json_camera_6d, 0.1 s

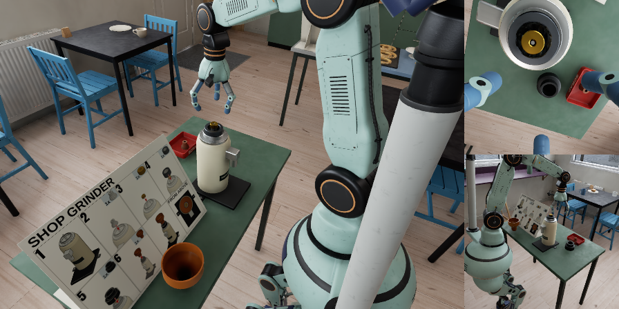R -57 -159 860, -5 76 64, -80 -42 43, 85, tips 0 -51 146, 44 25 146, -44 25 146. Base. Camera 742, 6 -76 -64
{"arm": {"position": [-0.057, -0.159, 0.860], "rotation": [-0.595, 0.492, -0.636, -0.802, -0.416, 0.428], "gripper": 0.085, "thumb": [0.000, -0.051, 0.146], "index": [0.044, 0.025, 0.146], "middle": [-0.044, 0.025, 0.146]}, "base": [0.000, 0.000, 0.000]}

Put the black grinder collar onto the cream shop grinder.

{"arm": {"position": [-0.061, -0.188, 0.913], "rotation": [-0.523, 0.526, -0.671, -0.851, -0.372, 0.372], "gripper": 0.086, "thumb": [0.000, -0.051, 0.146], "index": [0.044, 0.026, 0.146], "middle": [-0.044, 0.026, 0.146]}, "base": [0.000, 0.000, 0.000]}
